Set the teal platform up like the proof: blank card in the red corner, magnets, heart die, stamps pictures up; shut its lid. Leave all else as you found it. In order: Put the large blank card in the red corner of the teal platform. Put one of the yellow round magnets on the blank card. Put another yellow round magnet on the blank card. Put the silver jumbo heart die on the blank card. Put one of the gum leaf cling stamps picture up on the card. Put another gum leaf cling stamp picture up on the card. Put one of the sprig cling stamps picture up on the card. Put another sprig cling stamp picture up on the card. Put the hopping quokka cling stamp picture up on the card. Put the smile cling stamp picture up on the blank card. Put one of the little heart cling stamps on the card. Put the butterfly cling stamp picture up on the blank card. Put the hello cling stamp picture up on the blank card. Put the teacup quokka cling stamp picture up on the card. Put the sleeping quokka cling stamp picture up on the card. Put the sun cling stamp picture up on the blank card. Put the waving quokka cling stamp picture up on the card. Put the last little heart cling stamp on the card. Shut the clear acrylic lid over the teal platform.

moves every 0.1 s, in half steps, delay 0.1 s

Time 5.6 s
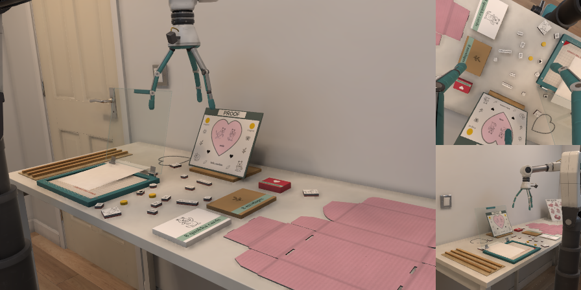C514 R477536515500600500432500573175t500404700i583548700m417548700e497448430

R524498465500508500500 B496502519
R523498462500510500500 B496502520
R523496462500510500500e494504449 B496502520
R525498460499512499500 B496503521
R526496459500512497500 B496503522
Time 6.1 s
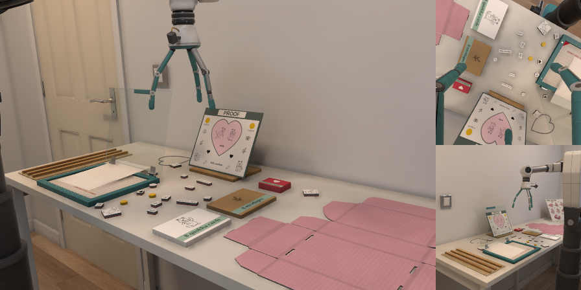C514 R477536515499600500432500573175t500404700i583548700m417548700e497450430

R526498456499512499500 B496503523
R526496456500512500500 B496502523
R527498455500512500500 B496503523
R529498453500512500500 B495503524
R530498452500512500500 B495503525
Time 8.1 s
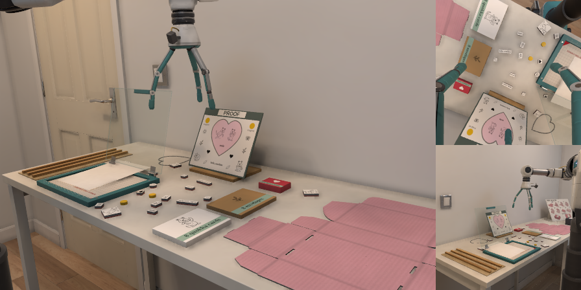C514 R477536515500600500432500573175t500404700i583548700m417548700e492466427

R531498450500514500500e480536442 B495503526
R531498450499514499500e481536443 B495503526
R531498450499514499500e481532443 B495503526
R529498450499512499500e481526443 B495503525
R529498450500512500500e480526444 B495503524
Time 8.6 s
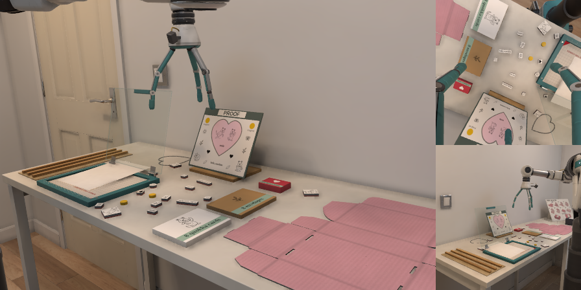C514 R477536515500600500432500574175t500404700i583548700m417548700e489472427

R529496450500512500500e479530446 B495503524
R529496453500512500500 B496503524
R529498456500512500500 B496503523
R529498456499512499500 B496503522
R527498457500512497500 B495503522
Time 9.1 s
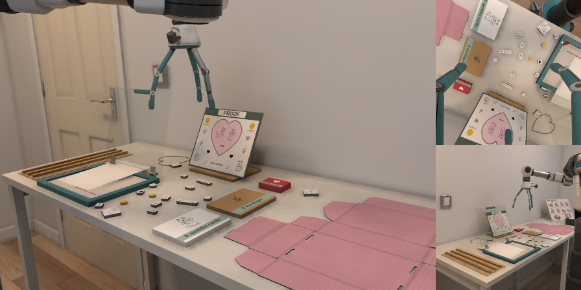C514 R477536515499600500433500574175t500404700i583548700m417548700e486477427

R526496456501510499500 B496502522
R525498458500510500500 B496502521
R525498460500510500500 B496502519
R523498462499510499500e484520464 B496502519
R521496462499510499500 B497502518
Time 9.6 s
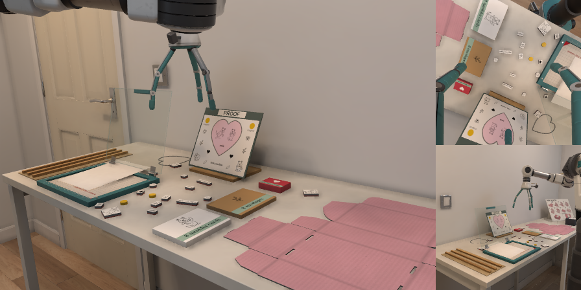C514 R478536514500600500433500574175t500404700i583548700m417548700e483480427

R521498465500508500500 B497502517
R520498469500508500500 B497502516
R518498468500508500500 B497502516
R517498469500508500500 B497502515
R516498474500508500500 B497502514
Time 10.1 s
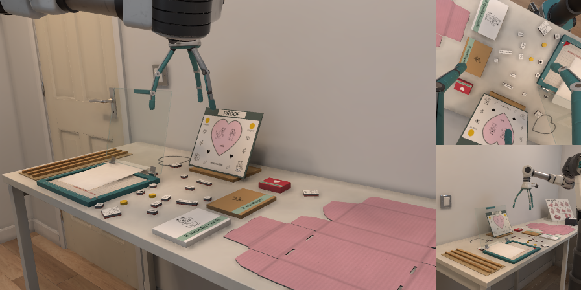C514 R478536514500600500433500574175t500404700i583548700m417548700e481483427

R514498475500506500500 B498502513
R514498475499506499500e490510481 B498501512
R513498479499506499500e490514481 B498501510
R512496481 B498501509
R510498482500504500500 B499501509
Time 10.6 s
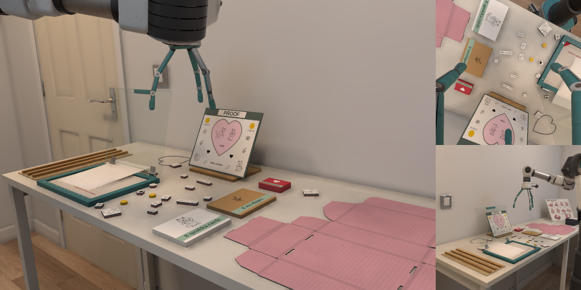C514 R478536513500600500433500574175t500404700i583548700m417548700e479485427

R508496485500504500500 B499501508
R506498487500504500500 B499501507
R505498488 B498501505
R502498489500502500500 B499501504
R501498493 B499500503
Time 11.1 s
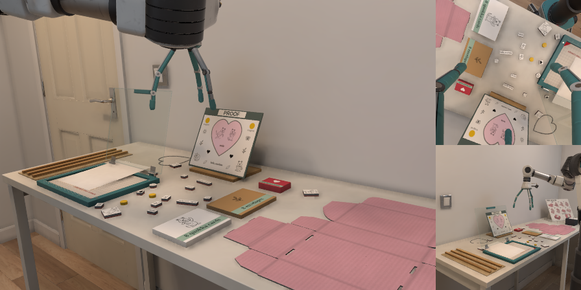C514 R478536513500600500433500574175t500404700i583548700m417548700e478485427

R501498496 B500500502
hold
R500498497
hold
hold
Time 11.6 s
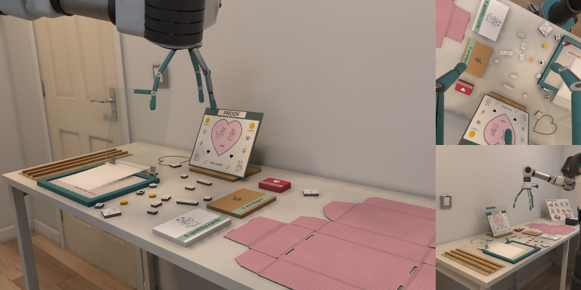C514 R478536513500600500433500574175t500404700i583548700m417548700e478485427

hold
R485504502500496500500e503486497
R466512507500492500500e507468495
R436526515503486500500e510448498
R408538522503480500500e513454509
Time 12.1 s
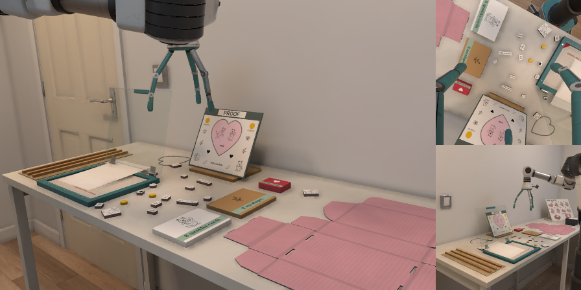C514 R474538514500600500430500572175t500404700i583548700m417548700e479481426

R380552529503474503500e516472530
R363560536503472503500e520486556
R355566544502476504500e526488582
R354566552500480506500e530480607
R356566559499486507500e528470636
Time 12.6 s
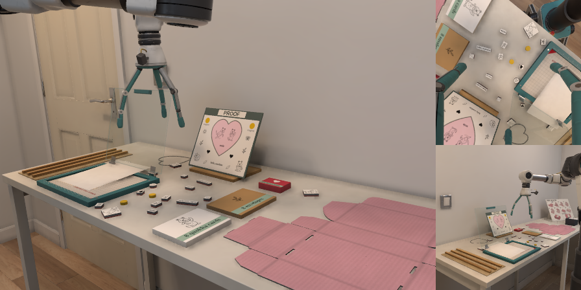C514 R451549521499600501420498560175t500404700i583548700m417548700e482477435

R359568564e523460660
R362568567501494501500
R369566565505494497500
R401550548
R437532532
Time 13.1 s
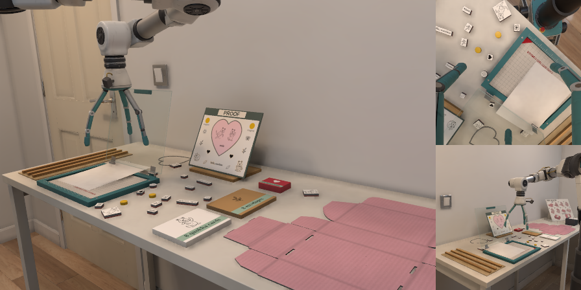C514 R423563534498600501416498555175t500404700i583548700m417548700e487468470

R467516516
R482510511503500500500
R486510509
R486510512
R486510512501500499500
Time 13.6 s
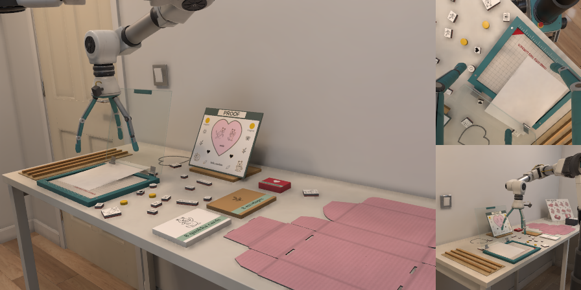C514 R417567539499600503416498554175t500404700i583548700m417548700e483464487

R485508511
R485510511e494506516
R484510512501498499500
R484510512
R484508512
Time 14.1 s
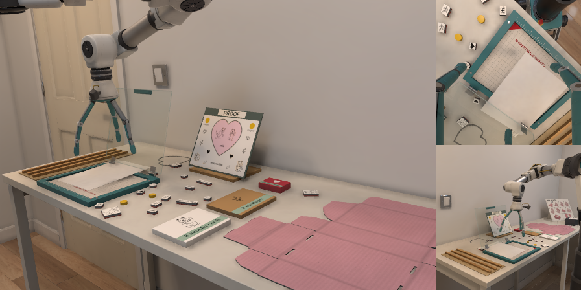C514 R414570542500600503415498553175t500404700i583548700m417548700e482464493

R484508512501500499500
R485510511503500497500
R484512512
R476522521e493622483
R464532534e483634498
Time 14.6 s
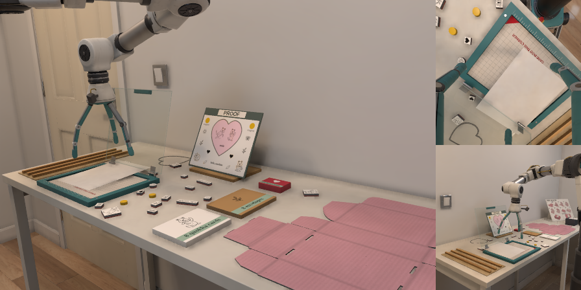C514 R411572544501600504415499553175t500404700i583548700m417548700e480466497

R453544546500502497500e471644514
R444562560e455650532
R429576573499504499500e440646551
R423582576497504500500
R437566561
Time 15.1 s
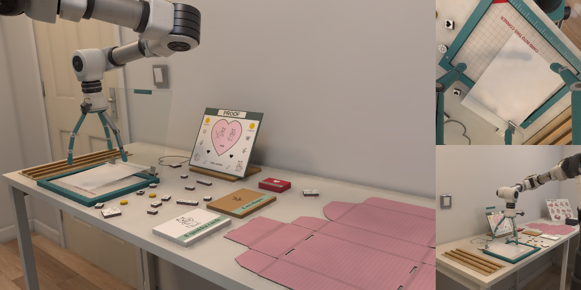C514 R401583556502600503415500553175t500404700i583548700m417548700e471492506

R460544539
R480522517
R490510505
hold
hold
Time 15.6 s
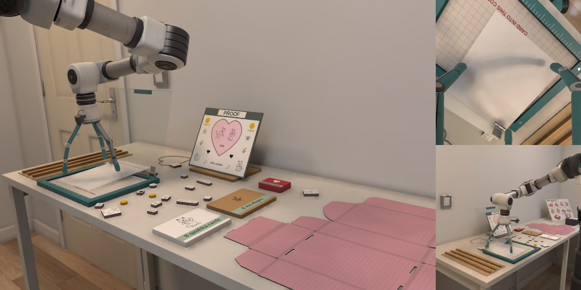C514 R396589562502600503415500553175t500404700i583548700m417548700e466498510

hold
hold
hold
R498496496
hold
R497494495
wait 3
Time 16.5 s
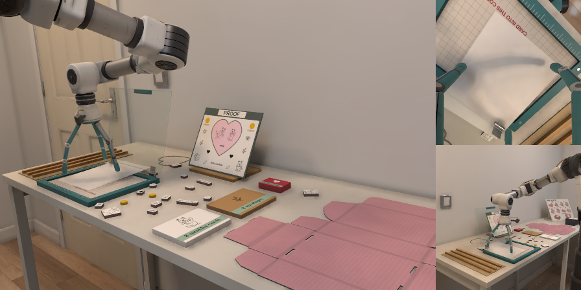C514 R396589561502600503415500553175t500404700i583548700m417548700e466498510

R499500499
R497508497500502500500e498512493
R496518496499506499500e495530485
R497526495499508499500e492538482
R497528495e493534483
R497524492500496500500e498520487
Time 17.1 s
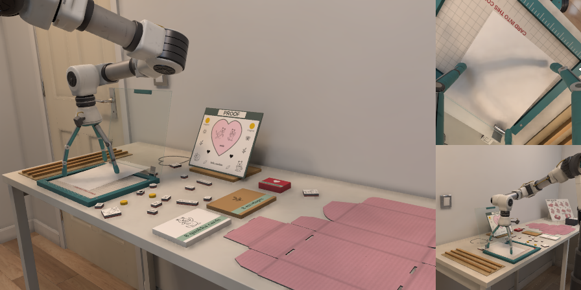C514 R396591561502600502416501555175t500404700i583548700m417548700e465501509

R495514490500486500500e501510490
R495506485500474500500e505500491
R493500481500466500500
R499500483501458499500
R506500487501452499500
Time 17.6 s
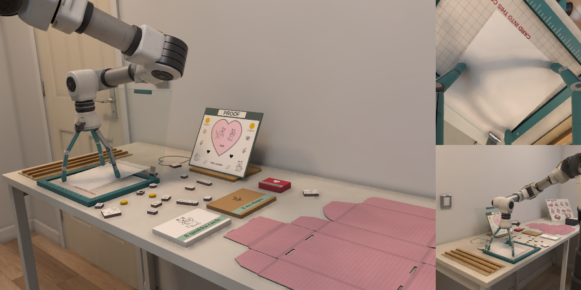C514 R395594559502600502411501546175t500404699i583549699m415548699e464504507

R514500491500450500500m502500501
R515498492499450499500
R516498491499450499500
R515498489499450499500i500499500
R515500484500448500500
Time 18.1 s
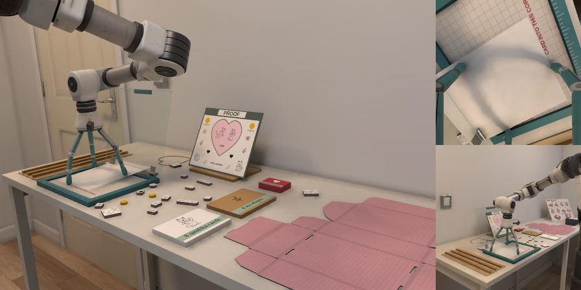C514 R398594557502600503401502511175t500403699i584549699m416548700e467501505

R510500480500448500500m502500500
R511500475499448499500
R508498473499450499500
R505498470499450499500i499499501m499500500
R501498469500450500500
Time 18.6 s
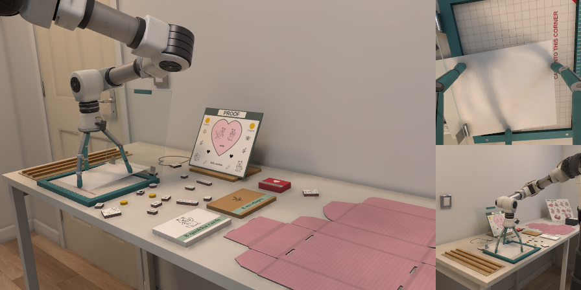C514 R400594554502600503402503478175t500403699i584548699m417548700e470498503

R501500466500450500500
R500500465500452500500t500501500
R500500467500458500500i500499500
R499500472500468500500t500501501
R499498480500480500500t500501501
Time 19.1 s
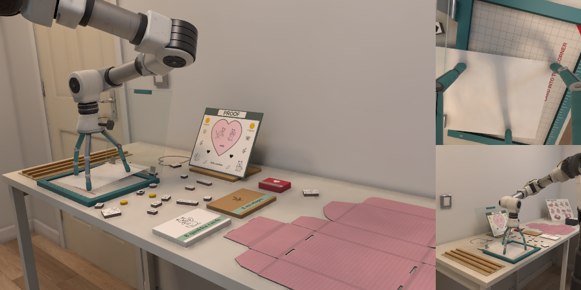C514 R401594547501600503417503445175t500403699i583548700m416548700e473495500

hold
hold
Ri501500500
Rt500502500
hold
